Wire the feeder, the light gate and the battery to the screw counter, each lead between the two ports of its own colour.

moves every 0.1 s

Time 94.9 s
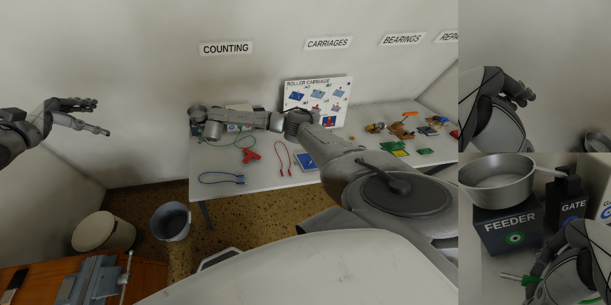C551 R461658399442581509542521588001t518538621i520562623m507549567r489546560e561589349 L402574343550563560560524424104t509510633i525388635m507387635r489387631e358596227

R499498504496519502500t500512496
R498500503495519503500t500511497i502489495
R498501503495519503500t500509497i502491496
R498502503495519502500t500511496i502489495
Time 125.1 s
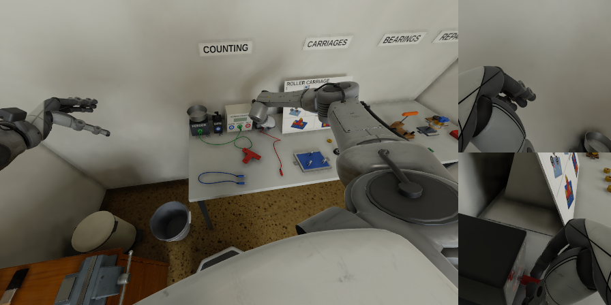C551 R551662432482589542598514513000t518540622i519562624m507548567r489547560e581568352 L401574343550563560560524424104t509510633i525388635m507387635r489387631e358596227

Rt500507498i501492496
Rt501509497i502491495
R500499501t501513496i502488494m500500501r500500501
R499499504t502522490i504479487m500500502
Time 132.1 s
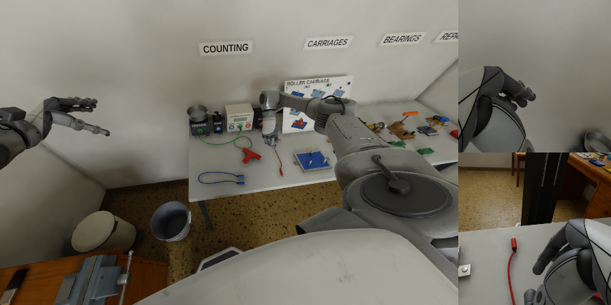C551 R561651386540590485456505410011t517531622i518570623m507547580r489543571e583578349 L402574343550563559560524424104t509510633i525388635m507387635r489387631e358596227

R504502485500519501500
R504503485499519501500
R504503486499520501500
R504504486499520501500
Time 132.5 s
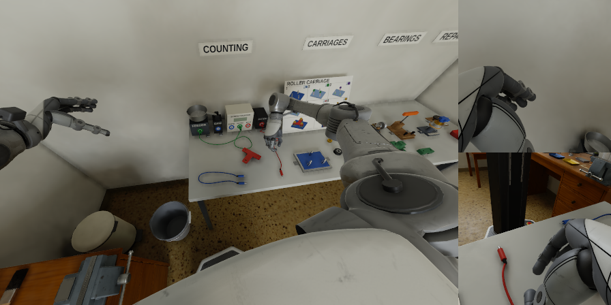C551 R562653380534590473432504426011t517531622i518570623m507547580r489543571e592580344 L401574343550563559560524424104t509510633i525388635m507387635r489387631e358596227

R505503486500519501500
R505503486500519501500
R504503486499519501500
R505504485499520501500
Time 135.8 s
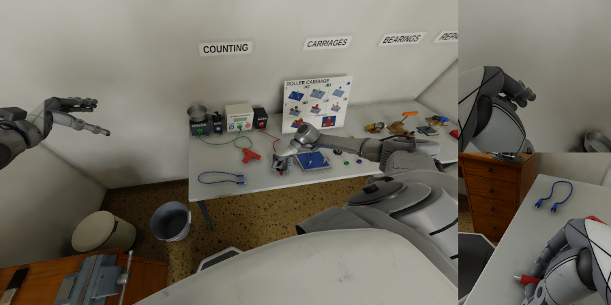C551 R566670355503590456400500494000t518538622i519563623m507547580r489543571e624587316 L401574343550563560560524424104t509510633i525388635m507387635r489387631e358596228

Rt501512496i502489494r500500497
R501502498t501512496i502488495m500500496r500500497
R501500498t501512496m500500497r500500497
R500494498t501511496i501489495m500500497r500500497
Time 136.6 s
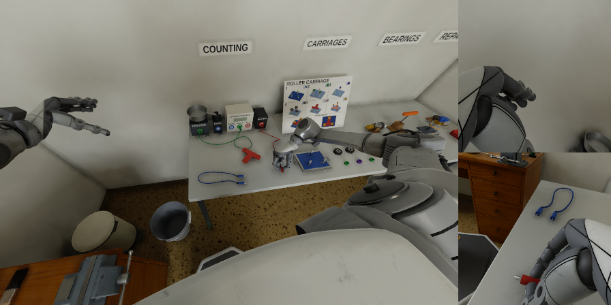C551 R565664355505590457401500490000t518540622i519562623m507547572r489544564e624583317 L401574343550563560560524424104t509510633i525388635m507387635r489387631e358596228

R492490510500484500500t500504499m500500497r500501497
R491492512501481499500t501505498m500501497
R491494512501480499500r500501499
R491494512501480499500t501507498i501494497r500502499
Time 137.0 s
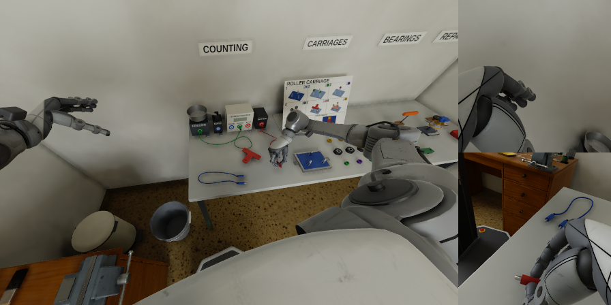C551 R562661361517590461408501462000t518539622i519562623m507548568r489546561e616584326 L401574343550563559560524424104t509510633i525388635m507387635r489387631e358596227

R491494511501480499500t500508497i501492496m500501499
R491494511501480499500t501509497i502491496
R491495512501480499500t500508497i501492496
R491495512501480499500t501509497i502491496
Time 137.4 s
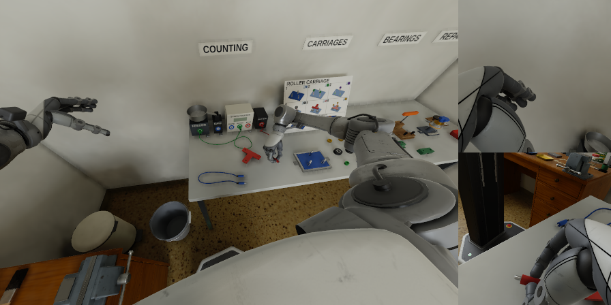C551 R559659367528591469423502437000t518540622i519562623m507549568r489547560e605584334 L401574343550563560560524424104t509510633i525388635m507387635r489387631e358596227

R491494511501480499500t501510496i501490495
R492494511501480499500t501509497i502491496
R492495511501480499500t501507497i501493496
R492495511501480499500t500506498i501494498
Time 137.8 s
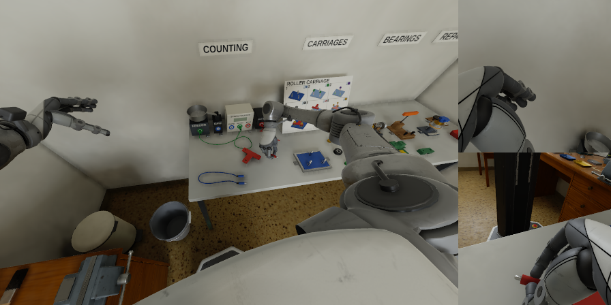C551 R556657372537591479444503417000t518540622i519561623m507549568r489547560e595583341 L401574343550563560560524424104t509510633i525388635m507387635r489387631e358596227

R492495511501480499500t500505498i500496498
R492495511501480499500t500504498
R492496511501480499500
R491497511501480499500t500506498i501494497
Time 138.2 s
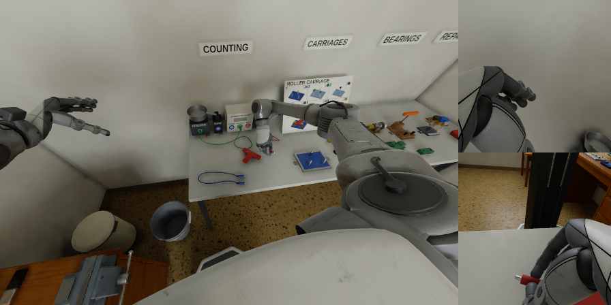C551 R553656378542591492471505405000t518539621i519562623m507549568r489547560e586581346 L401574343550563560560524424104t509510633i525388635m507387635r489387631e358596227

R492496511501480499500t500505499i501495498e476489512
R492496511501480499500t500507498i501494497e477488511
R493497511501480499500t501505498i501495498
R492498511501480500500i501496498
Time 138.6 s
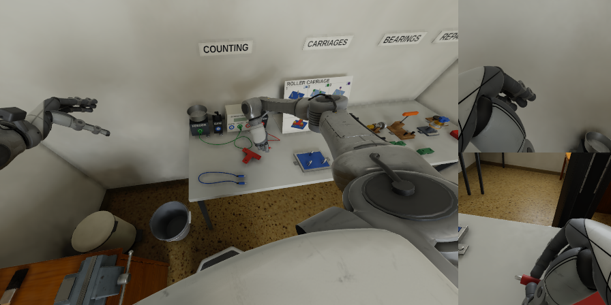C551 R550655383543590504496506400000t518539622i519562623m507549568r489547560e577577351 L402574343550563560560524424104t509510633i525388635m507387635r489387631e358596227

R493497512501481500500
R492498512501480500500t500504499
R492498513501480500500t500505499
R493499513501480501500
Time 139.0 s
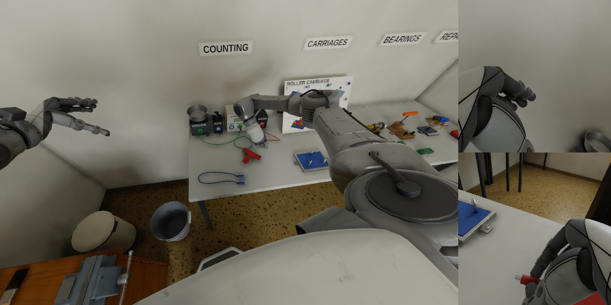C551 R546655389540590517525507403000t518539622i519562623m507549568r489547560e571574353 L402574343550563560560524424104t509510633i525388635m507387635r489387631e358596227

R492499514501480501500i501495498
R493500514501480501500
R493500514501480501500t501506498i501494498
R493500513501480501500t500505498i500495498
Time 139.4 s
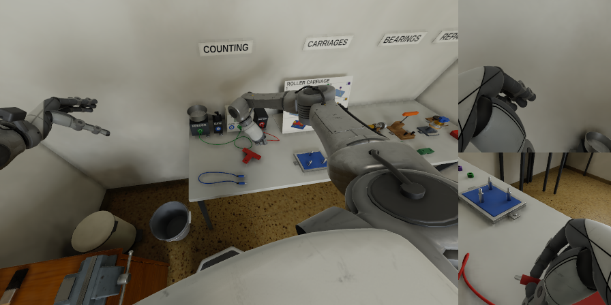C551 R543655396532591528551508415000t518539622i520562623m507549568r489547560e568571354 L402574343550563560560524424104t509510633i525388635m507387635r489387631e358596227

R493500513501481501500i500494498
R493501514501480501500t501506498
R493502514501480501500t501505498
R493502513501480501500t501506498i501494497
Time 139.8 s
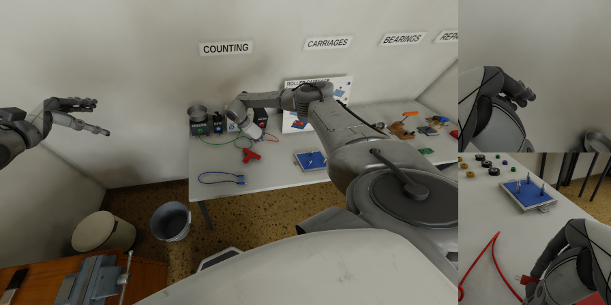C551 R539656403520591537576510436000t518539622i519562624m507549568r489547560e566569355 L402574343550563560560524424104t509510633i525388635m507387635r489387631e358596227

R493501513501480501500t501507497i502492496
R494501514501480501500t501505498i501494497
R494502514501481501500
R494502515501481501500
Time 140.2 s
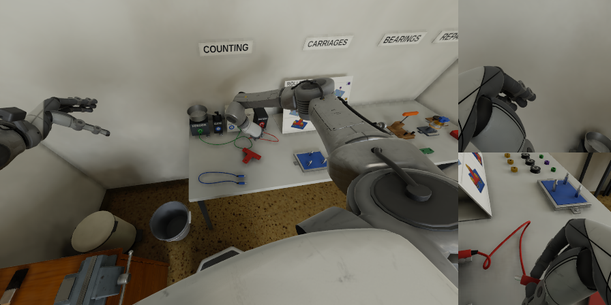C551 R536657409509590542589511457000t518539622i519562623m507549568r489547560e566567355 L402574343550563560560524424104t509510633i525388635m507387635r489387631e358596227

R493501515501480501500t501507498i501493497
R494502514501480501500t501508497i502492496
R495503514501480501500t501510497i502491496
R497504514501481501500t501511496i502490495
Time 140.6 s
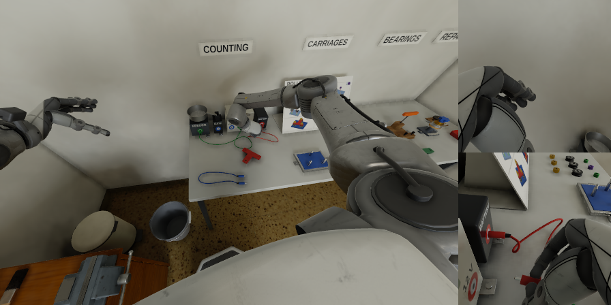C551 R532659416494590543598513488000t518540622i520561623m507549568r489547560e567565356 L402574343550563560560524424104t509510633i525388635m507387635r489387631e358596227

R498504514501482501500t501512496i502488494
R499505511501485501500t501512495
R499504508501488501500t501513495
R500503506501491500500t501513495
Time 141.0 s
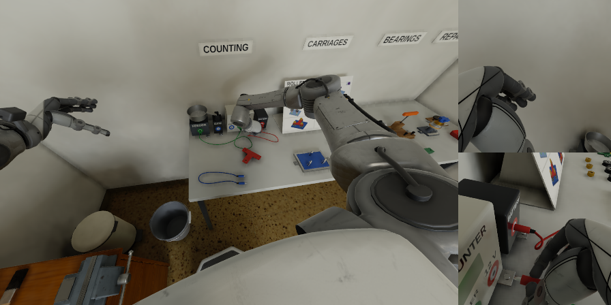C551 R531661421484590541599514508000t518540622i520561623m507549568r489547560e569565355 L402574343550563560560524424104t509510633i525388635m507387635r489387631e358596227

R500501503500495500500t501509497i501491496
R500500501500498501500t501505499i500495498
hold
Rt501505498
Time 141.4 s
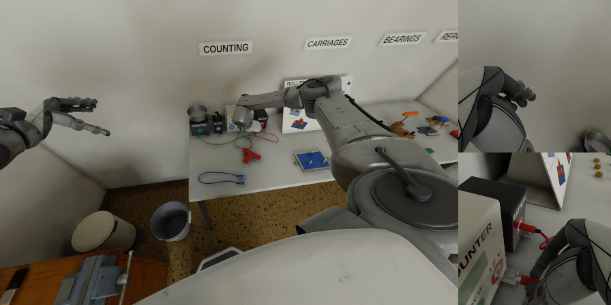C551 R530662422482590541598514511000t518540622i519562624m507549568r489547560e570565355 L402574343550563560560524424104t509510633i525388635m507387635r489387631e358596227

Ri501494497
R501499500
R500498504500499500500
R499498509
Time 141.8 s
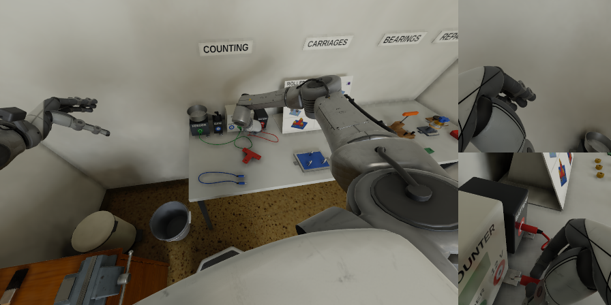C551 R530662422482590541598514512000t518539622i519561624m507549568r489547560e570565355 L402574343550563560560524424104t509510633i525388635m507387635r489387631e358596227

R499498510499500499500
R500499508
R499499506500500500500
R499499505
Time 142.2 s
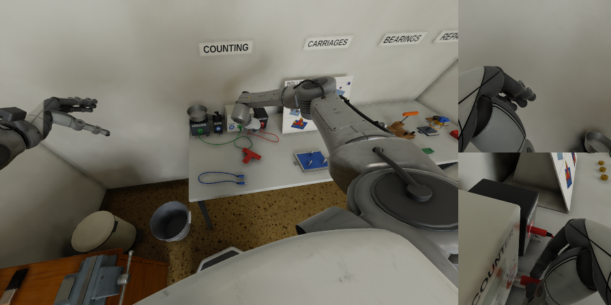C551 R530662426483590540598514512000t518539622i519561624m507549568r489547560e567566355 L402574343550563560560524424104t509510633i525388635m507387635r489387631e358596227

R500499505
R501499504
R500499502
hold
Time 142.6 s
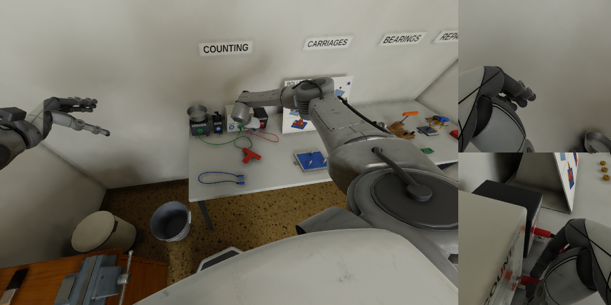C551 R530662428482590540598514512000t518539622i519561623m507549568r489547560e566567356 L402574343550563560560524424104t509510633i525388635m507387635r489387631e358596227

Rt501507498i501493497
Rt501509497i501492496
R500499501t502513495i502488494m500500501r500499501
R500499504t503521490i504480488
R499499507t504530484i506472480
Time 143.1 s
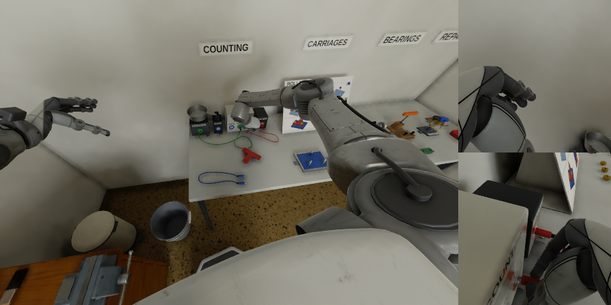C551 R529662429483590540598514512000t518540622i519561623m507549568r489546561e565567356 L402574343550563560560524424104t509510633i525388635m507387635r489387631e358596227

R499500509t504531483
R499500510t504531483i506473480
Rt504531483m500500499r500500499
R500499507t504531483i506472480
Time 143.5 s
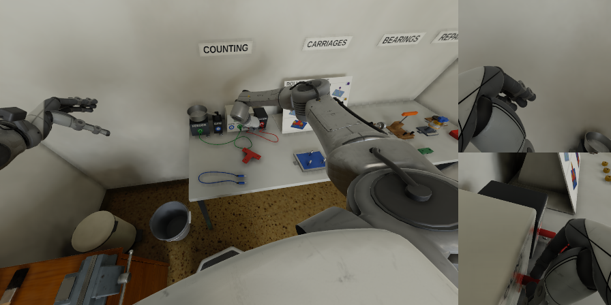C551 R529662431483590540598514512000t518540622i519560622m507549568r489546561e563568357 L401574343550563560560524424104t509510633i525388635m507387635r489387631e358596228

Rt504531483
Rt504531483
R500499506t504531483
R501499502t504531483
R501498498t504531483
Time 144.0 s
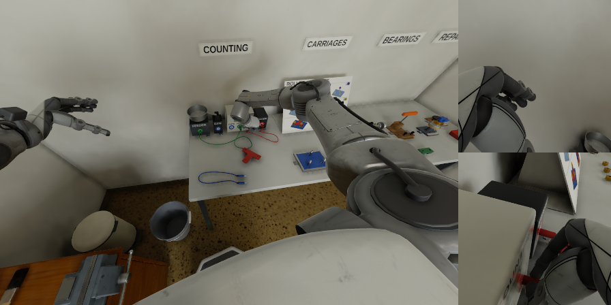C551 R529662431482590540598514512000t518540622i519560622m507549568r489546560e564568356 L401574343550563560560524424104t509510633i525388635m507387635r489387631e358596228

R501498497t504531483
Rt504531483
Rt504531483
Rt503527487i505476484r500501500
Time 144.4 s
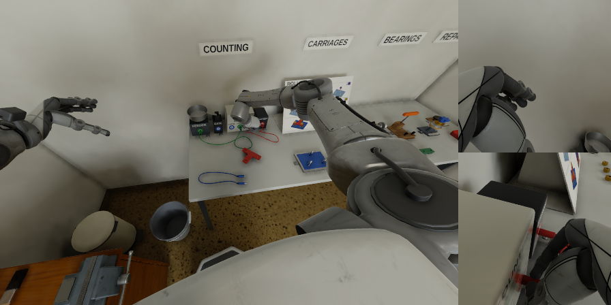C551 R529662430482590540598514512000t518540622i519560623m507549568r489546560e565567355 L402574343550563560560524424104t509510633i525388635m507387635r489387631e358596227

Rt502521490i504480488m500501498r500501498
Rt502516493i503485492
Rt501514494i502487493m500500499r500500499
R501499498t502515494m500500501r500500501
Rt501508497i502493497m500500501r500500501
Rt500501500i500499500m500501500r500501500
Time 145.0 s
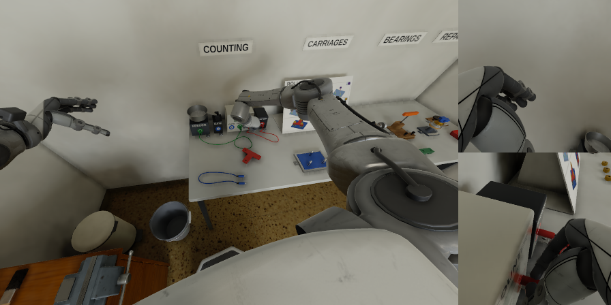C551 R529662430482590540598514512000t518540622i519561623m507549567r489547559e565567355 L402574343550563560560524424104t509510633i525388635m507387635r489387631e358596227

Rt500499500i500501500m500500499r500500499
hold
Rt500500499
Rt500499499i500501499m500500501r500500501
Rt499495499i499505499r500499501
Rt499493500i499508500m500499506r500497506
Rm500499506r500497508
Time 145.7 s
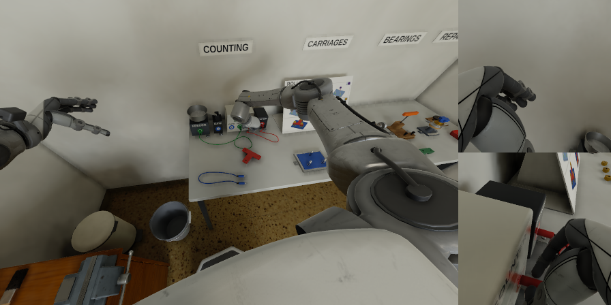C551 R529662430482590540598514512008t517534622i518566623m507549568r489546560e565567356 L402574343550563560560524424104t509510633i525388635m507387635r489387631e358596227

Rm500498509r500498508
Rt500499500m500499508r500499506
Rm500499507r500500505
Rr500500503
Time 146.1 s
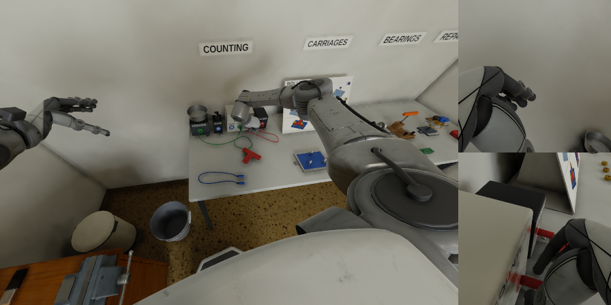C551 R529662430482590540598514512012t516531622i518570623m507547578r489543569e565567356 L402574343550563560560524424104t509510633i525388635m507387635r489387631e358596227

Rr500500502
hold
R501495497
R501488494m500500501
R501481490500501500500
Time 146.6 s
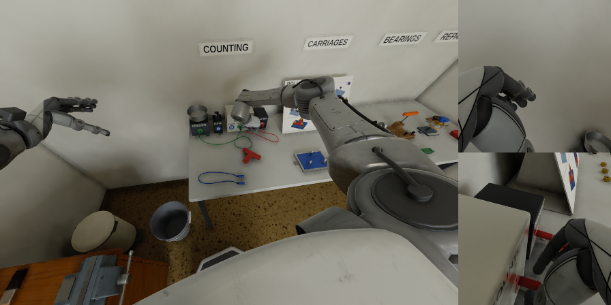C551 R529660429482590540598514512011t516531622i518570623m507547580r489543571e566566356 L402574343550563559560524424104t509510633i525388635m507387635r489387631e358596227

R500478485500502500500
R497482479499506499500
R493487474499512499500
R489493470499517499500
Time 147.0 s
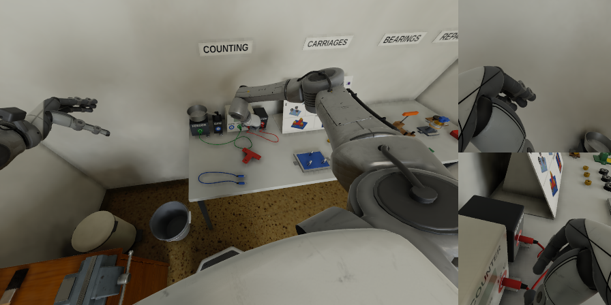C551 R528652421487590541599513503011t516531622i518570623m507547580r489543571e568560356 L402574343550563560560524424104t509510633i525388635m507387635r489387631e358596227

R488495468499519498500
R488496467498520498500
R487496467498520498500
R488496468499520498500
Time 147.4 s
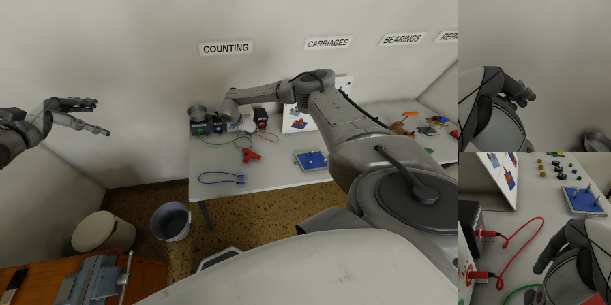C551 R524651408500591542596511476011t516531622i518570623m507547580r489543571e563562357 L402574343550563559560524424104t509510633i525388635m507387635r489387631e358596227

R488497467499519498500
R488498467499519499500
R488499467498520499500
R489500468498520498500e483509499
